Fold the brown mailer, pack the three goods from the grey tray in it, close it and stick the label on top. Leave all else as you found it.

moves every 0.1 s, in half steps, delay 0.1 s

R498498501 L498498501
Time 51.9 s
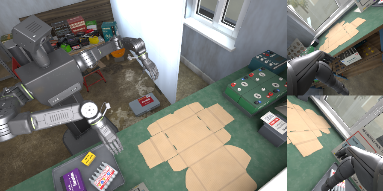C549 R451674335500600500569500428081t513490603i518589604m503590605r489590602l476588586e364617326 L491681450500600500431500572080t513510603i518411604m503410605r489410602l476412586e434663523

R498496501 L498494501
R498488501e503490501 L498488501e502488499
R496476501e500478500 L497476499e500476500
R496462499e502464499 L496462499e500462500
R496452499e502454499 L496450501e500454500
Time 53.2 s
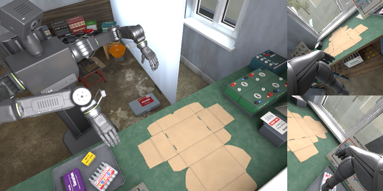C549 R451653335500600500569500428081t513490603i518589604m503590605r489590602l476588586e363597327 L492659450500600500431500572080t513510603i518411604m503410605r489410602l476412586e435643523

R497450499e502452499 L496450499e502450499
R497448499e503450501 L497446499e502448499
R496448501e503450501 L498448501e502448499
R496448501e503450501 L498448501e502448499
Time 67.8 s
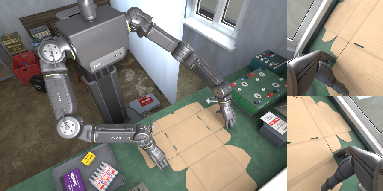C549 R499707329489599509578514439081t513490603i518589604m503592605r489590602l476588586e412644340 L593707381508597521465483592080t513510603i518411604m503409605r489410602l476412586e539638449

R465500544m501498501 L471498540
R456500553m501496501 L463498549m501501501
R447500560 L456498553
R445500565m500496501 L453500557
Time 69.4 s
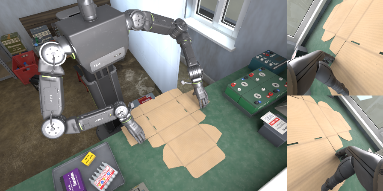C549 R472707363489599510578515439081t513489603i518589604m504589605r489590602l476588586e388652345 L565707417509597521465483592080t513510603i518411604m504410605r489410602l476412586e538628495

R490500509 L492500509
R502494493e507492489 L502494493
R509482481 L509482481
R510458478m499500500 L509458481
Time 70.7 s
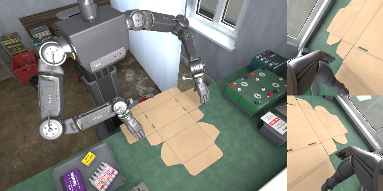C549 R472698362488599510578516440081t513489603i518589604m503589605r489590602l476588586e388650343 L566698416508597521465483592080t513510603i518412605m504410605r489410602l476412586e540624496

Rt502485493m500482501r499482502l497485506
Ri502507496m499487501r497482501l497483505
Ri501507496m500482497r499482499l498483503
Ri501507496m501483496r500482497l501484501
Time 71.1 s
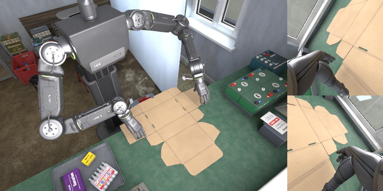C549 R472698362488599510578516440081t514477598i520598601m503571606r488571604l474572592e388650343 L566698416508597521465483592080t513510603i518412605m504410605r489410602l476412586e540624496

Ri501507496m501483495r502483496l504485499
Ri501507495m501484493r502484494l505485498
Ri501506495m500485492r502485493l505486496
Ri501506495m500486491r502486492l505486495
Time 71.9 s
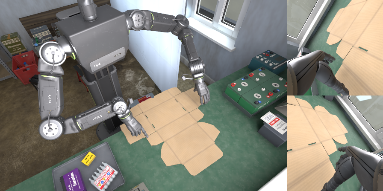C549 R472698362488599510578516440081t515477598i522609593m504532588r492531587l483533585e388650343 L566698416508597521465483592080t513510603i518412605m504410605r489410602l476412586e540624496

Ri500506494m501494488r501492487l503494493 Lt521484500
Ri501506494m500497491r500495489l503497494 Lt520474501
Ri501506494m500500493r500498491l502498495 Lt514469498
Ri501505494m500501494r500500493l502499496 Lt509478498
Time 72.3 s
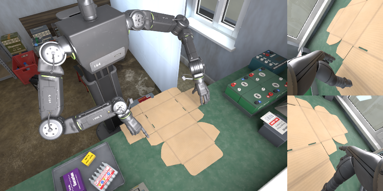C549 R472698362488599510578516440080t515476598i522615588m505523572r493521572l485524575e388650343 L566698416508597521465483592072t531496605i518412605m504410605r489410602l476412586e540624496

Ri500504495m500502494r500500494l502500496 Lt507488497
Ri500503496m500502495r500501494l502500496 Lt506496498
Rm500502495r500501495l502500496 Lt506498498
Rm500503495r500502495l502500496 Lt506499498
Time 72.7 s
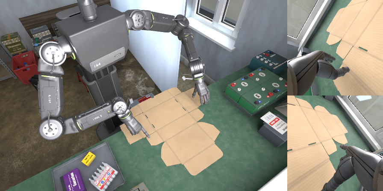C549 R472698362488599510578516440081t515476597i522619583m505525565r493521564l485522569e388650343 L566698416508597521465483592051t541475602i518412605m504410605r489410602l476412586e540624496

Rm500503495r499502495l502501496 Lt506499498
Rm500503496r499502496l502501496 Lt507499497
Rm500503496r499503496l501501496 Lt507499497
Rm500504496r499503496l501501495 Lt508499496
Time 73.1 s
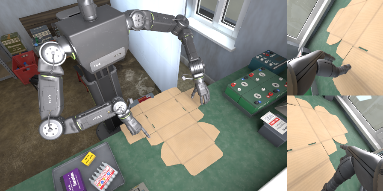C549 R472698362488599510578516440081t515476597i522619583m505529558r493524558l485522564e388650343 L566698416508597521465483592049t549473599i518412605m504410605r489410602l476412586e540624496

Rm500504497r499503496l501501495 Lt508499496
R497498497502498499500r500503496l501501495 L492496500t508499495
R496500474511488495500m500501499r500503497l501502496 L461482502t508498495
R495502449519480488500r499504497l501502496 L424468505498500501500t508498495
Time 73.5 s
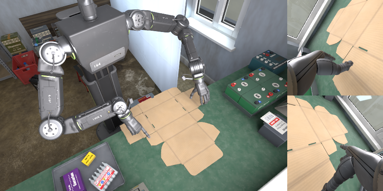C549 R472698362488599510578516440081t515476597i522620583m505534554r492528553l485524558e388649342 L566698416508597521465483592048t560472594i518412605m504410605r489410602l476412586e540623496

R491504431526474484500r499503498l500502496 L396472503487500500500t508498493
R492504427528472483500l500502496 L389488499476502497500t510496490
R493502425530472480500l500502496 L398508494465506496500t512495488
R497504428530472480500i501502497l500502496 L409522490461508497500
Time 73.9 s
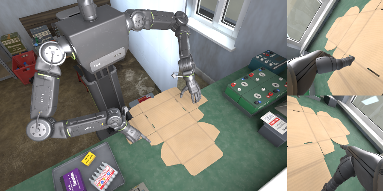C549 R472699352493597523587517454081t515476597i522620583m505534554r492531549l484526553e381642337 L550694416509598515465489593045t571469585i518412605m504411605r489410602l476412586e539620501

R505514436531478480500l500502496 L419530489460508498500t504498495
R514526450532484482500l500503497 L422532491460508498500
R522540476529496485500l500503497 L426532489457508497500
R527544498522504491500l500503497 L427534489457508497500
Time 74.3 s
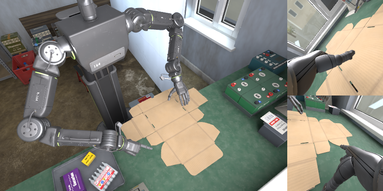C549 R473701341498591541595514471081t515476597i523620583m505534554r492532549l483529548e379637334 L535699413512599490469513594041t579465576i518412605m504411605r489410602l475412586e533625506

R518534509513506496500l500502498 L428536491459508496500
L432536492461506495500
R501504504 L443544492465506494500
L456550495470504492500
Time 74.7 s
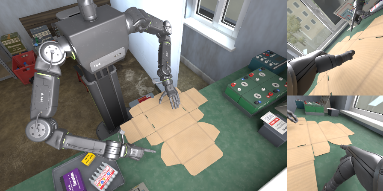C549 R477707341503586550595514471081t515476597i523620583m505534554r492532549l482532546e384641336 L522705410512592464475538589041t579465576i518412605m504411605r489410602l475412586e514640513

L474552498476502491500
L489546499477500488500e311576450
Re501494496 L496534501472500485500e320564424
L497522503469500482500
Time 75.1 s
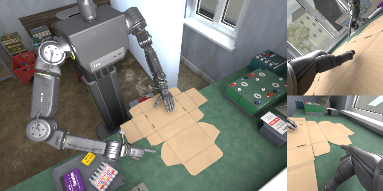C549 R477707341503587550595513471081t515476597i523620583m505534554r492532549l482532546e384641336 L517713408516584448479554581041t579465576i518412605m504411605r489410602l475412586e482655511

L496514501464500480500t498502503
R503500503501500497500 L499508498466498477500t496504504e440528428
R521504512508500491500 L501506496476498482500t495509506e473518454
R539510524514502483500 Lt497513504
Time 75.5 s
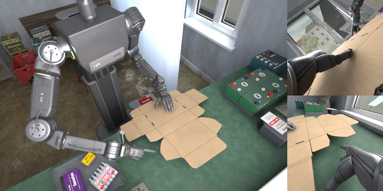C549 R477708341503586550595513471081t515476597i523620583m505534554r492532549l482532546e384641336 L517715409524569432486572568036t577459574i518411604m504410605r489410602l475412586e460663497

R554514532517502480500 Lt498513503
R559514534517500480500 Lt498511502
R560510532512496484500 Lt497506502
R559506528505492490500 L503502497504500499500t495500502
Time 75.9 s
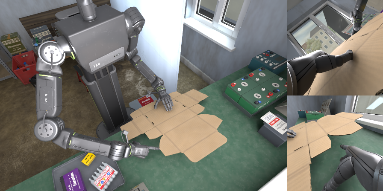C549 R485709346513580558596505472081t515475597i523620582m505534554r492532549l482532546e390646339 L517715408526565429488576564040t575463572i518411604m503409605r489410602l475412586e459663495

R559504528502490493500 L503502497514500504500e528492531
R554500525500488494500i500502497 L503504497527500513500
R536490516500486494500 L503504497537500518500
R513474507500484492500i500504494 L503506497540500521500
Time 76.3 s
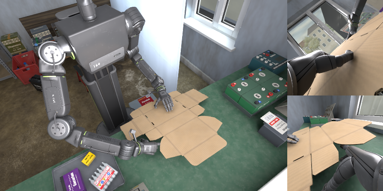C549 R496710351513578562598501478081t515475597i523620582m505534554r492532549l482532546e400650343 L517716409524571434485570570040t572462571i518410604m503408605r489410602l475412586e463662500

R494454502496478489500i501505493 L501506497541500523500t498501504l499500500
R482438503491472486500 L499510498540500521500t499500504m501505501l499500500
R481442506485470486500t501497498i503505493 L499512503530500516500t499498503m501507502l500499500
R481452508479472488500t502496497i504504493 Lt501498501m501507503
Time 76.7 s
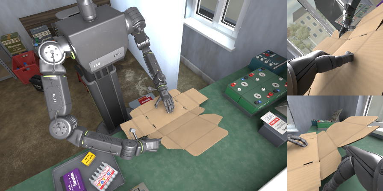C549 R496704353511578561599494491081t513476597i522622580m504534554r492532549l482532546e400649342 L517715409514586451477551583044t570463575i517407603m503404603r489408601l475412586e486655511

R487470506482482491500t504496497i505504493 Lt501498499l501500500
Rt505497498i506504493 Lt501498499
Rt501500500 Lt501499501m500507502
Rt499501501i504503494 Lt500499503
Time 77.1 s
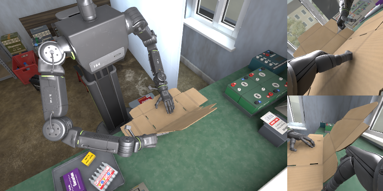C549 R493698353508583555599488504081t516472594i524625575m505534554r492532549l482532546e397647340 L516716409511589456475546586041t571459574i518407603m504403604r490407601l475412586e494652512

Rt498502501i502500499 L498512501507500502500t499500504m500506502
Ri499498503 Lt498501505r500502501
Ri497497504 Lt497502505i500504501
Ri496498503
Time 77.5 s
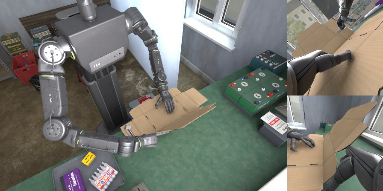C549 R493698353508583555599488504081t514473595i525625575m505534554r492532549l482532546e397647340 L516716409510589456475545586039t572457576i518407603m504404604r490407601l475412585e496651512

R500500500
Rt500500501i499503496
R496494501493494498500i502504493e498490492
R490484507482486495500i505504493
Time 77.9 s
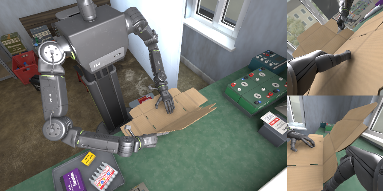C549 R493698353508583555599488504081t514474596i520623579m505534554r492532549l482532546e397647340 L516716409510589456475545586038t572457576i518408603m504404604r490407601l475412585e496651512

R483476512472480492500i507504493
R480474517467480489500i509503493
R479474521465480488500i508503494
R480476523465480488500i505500499
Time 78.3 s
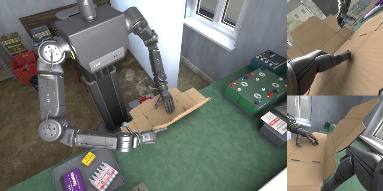C549 R491695354507590543598485515081t515478598i525627573m505534554r492532549l482532546e394644337 L516716409510589456475545586038t572457576i517408603m504404604r490407601l475412585e496651512

R479484525465478490500i500499502
R480490525465480490500i496495508
R487494519477486493500i492491512
Ri492490513
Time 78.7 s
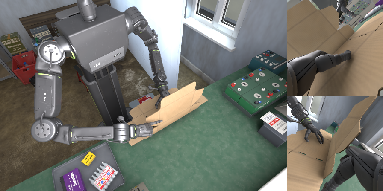C549 R487692358509597523594484531081t515477598i525626574m505534554r492532549l482532546e390641335 L516716409510589456475545586038t572457576i517408603m504404604r490407601l475412585e496651512

R497500503i495491510
Ri501495505
Ri508503496
R500500500500500500500i514504494 L500500500500500500500
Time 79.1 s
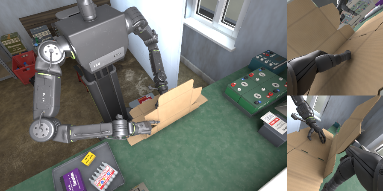C549 R486691359510598519593484534081t515477598i516616587m505534554r492532549l482532546e389641335 L516716409510589456475545586038t572457576i517408603m504404604r490407601l475412585e496651512

Ri514504493
Ri514505491
Ri508506490 Lt500501501i500503501
Ri500505495 Lm500503501
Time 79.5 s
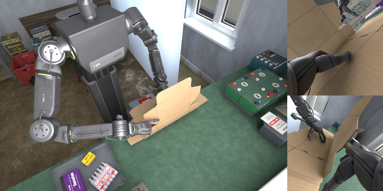C549 R486692359510598519593484533081t514477598i529620580m505534554r492532549l482532546e388641335 L516715409509589455475546585038t570458579i518410604m504406605r490409602l475412586e495651512

Ri490500503 Lt501501500
Ri486497506 L499508503504500501500
R498498507496496499500i486491511 L499514503508500500500
R495498512489494497500i489489511 L499520504510498499500t501502500
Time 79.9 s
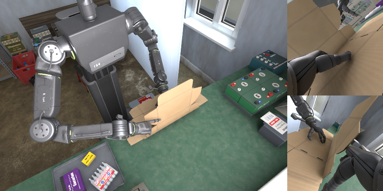C549 R487691359510598519593484534081t514476598i521624578m505534554r492532549l482532546e389641335 L517715409509589455475546585036t571458578i518411604m504406605r490409602l475412586e496651512

R489498520480488496500i498494506 L499520504510498499500
R480502531475486493500i510502498 Li500506502
R468516552i513505494 L499518503t500504503
R461532569i514505494 Lt499505504
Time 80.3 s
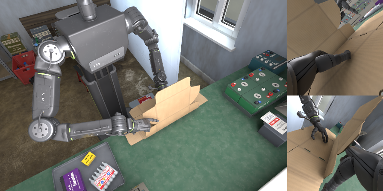C549 R485691362512599509590485541081t514476597i513615586m505534554r492532549l482532546e387641335 L516716409510590457475544586037t571456576i518408603m504404604r490407601l475412586e497651512

R460546573498498501500i514506491 Lt498505505
R465550563i514506489
R472552551i511504493 Lt497506506
R478544538i502498503
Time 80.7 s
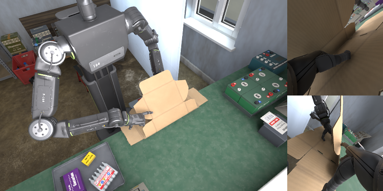C549 R478698373513599506589486543081t514476597i529623576m505534554r492532549l482532546e382646340 L516716409510590457475544586037t571456576i518408603m504404604r490407601l475412586e497651512

R487530525i494497507
R495514512i489496507
Ri488494509
R506496492i490489514
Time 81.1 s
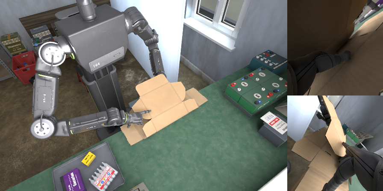C549 R475704379514599507589484542081t514476597i523627572m505534554r492532549l482532546e380648343 L516716409510590457475544586037t570456577i518408603m504404604r490407601l476413586e497651512

R516470470i495488514
R528444447i504488514
R539438429i512490511
R546446419i512493506
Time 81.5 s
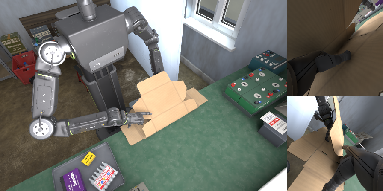C549 R477699375514599506589485543081t514476597i515618584m505534554r492532549l482532546e381646340 L516716409510590457475544586037t570456577i518408603m504404604r490407601l476413586e497651512

R552464411i513499499
R553482406i510505492
R549502407499500503500i504510489
R541514408497500503500i494513485 L502508508508500500500
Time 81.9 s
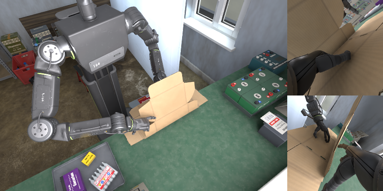C549 R485691359512599506589486543081t514476597i531615586m505534554r492532549l482532546e388640334 L516716409510590457475544586037t570456577i518408603m504404604r490407601l476413586e497651512

R535522410497500503500i489506494 L503476524515502502500
R517520411495500506500i492499502 L503446545524504503500
R475510420494500508500i497496506 L503430572535508504500t502502500i500506502
R442500434493502511500i500496505 L502428594540510507500
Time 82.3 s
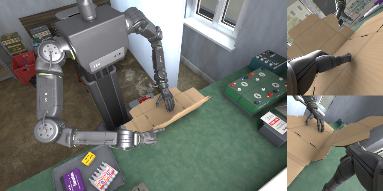C549 R492695342510599505589489544081t514476597i523624576m505534554r492532549l482532546e396639333 L517712413509592463475538589036t568461582i518416606m504408605r490409602l476413586e507644515

R445496458 L498436597540512507500
R471496482497500503500 L495460564529508506500
hold
R500500500 L499496509
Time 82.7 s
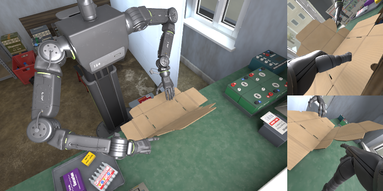C549 R484695334505600502590494543081t514476597i523620581m505534554r492532549l482532546e391636332 L517701428504598483480518596034t571460580i518418606m504409606r490409602l476413586e527617517

hold
hold
hold
R496500499 L500486519504502501500
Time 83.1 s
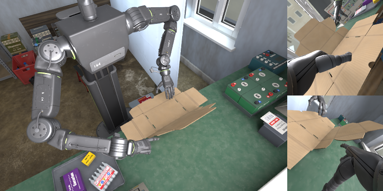C549 R484695333505600502590494544081t514476597i523620581m505534554r492532549l482532546e391636332 L517700429503599485480515597034t571460580i518418606m504409606r490409602l476413586e529615516

R495500497 L499476532509504501500
L496480528509504501500
R496500499500502500500
hold
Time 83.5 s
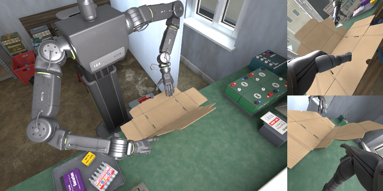C549 R484695333505600502590494544081t514476597i523620581m505534554r492532549l482532546e390636332 L517698433502599489481511598034t571460580i518418606m504409606r490409602l476413586e534607513

L499498503
hold
hold
hold
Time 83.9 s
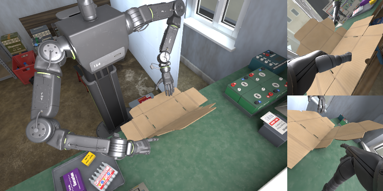C549 R483695333505600502590495543081t514476597i523620581m505534554r492532549l482532546e390636332 L517697434502599490482511598034t571460580i518418606m504409606r490409602l476413586e535606512

hold
hold
L499500503
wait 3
Lt499513505i500489496m499511500r499508501l497509505
Lt500524506i501492497m499519501r499518503l494511505
Lt501533505i502492497m499517501r498519502l494516506
Lt499535502i502492497m500518498r498519500l496517504
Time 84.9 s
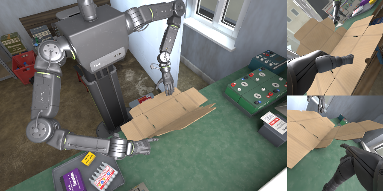C549 R483695333505600502590495543081t514475597i523620581m505534554r492532549l482532546e390636332 L518698434502599490482511598043t570472584i518413605m503419606r489418604l473421590e535606512

Lt495534499m500518497r500518498l498517502
Lt491529497i501492496m501517495r501518497l501516501
Lt489521498i501493496m501516494r502517495l503516499
Lt488512501i501493496m501515493r502516494l505515498
